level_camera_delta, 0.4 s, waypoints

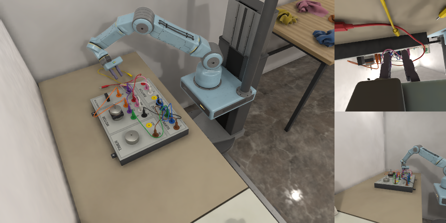R -288 853 1027, 55 63 -55, 71 -1 70, 23. Base. Camera 918, -1 74 67, 100 2 0

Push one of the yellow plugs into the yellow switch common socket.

R499526501491482489500
